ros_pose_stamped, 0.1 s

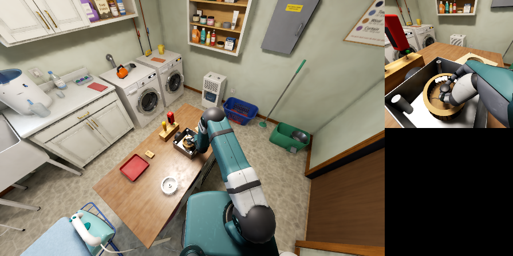R 589 235 75, 19 61 -77, 92 -38 -8, 13, tips 16 27 124, 16 66 125, 6 44 73. Base. Camera 16 178 955, 63 4 -78, 6 -100 0
pose: {position: {x: 0.5894, y: 0.2353, z: 0.0754}, orientation: {x: -0.789, y: -0.510, z: -0.261, w: 0.221}}
gripper: {position: 0.0127}
thumb: {thumb_x: 0.0157, thumb_y: 0.0268, thumb_z: 0.1238}
index: {index_x: 0.0155, index_y: 0.0655, index_z: 0.1248}
middle: {middle_x: 0.0062, middle_y: 0.0435, middle_z: 0.0734}
base: {forward: 0.0000, left: 0.0000, turn_left: 0.000}

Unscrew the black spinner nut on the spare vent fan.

pose: {position: {x: 0.5912, y: 0.2364, z: 0.0759}, orientation: {x: -0.755, y: -0.621, z: -0.136, w: 0.161}}
gripper: {position: 0.0000}
thumb: {thumb_x: 0.0166, thumb_y: 0.0472, thumb_z: 0.1180}
index: {index_x: 0.0185, index_y: 0.0446, index_z: 0.1183}
middle: {middle_x: 0.0062, middle_y: 0.0435, middle_z: 0.0710}
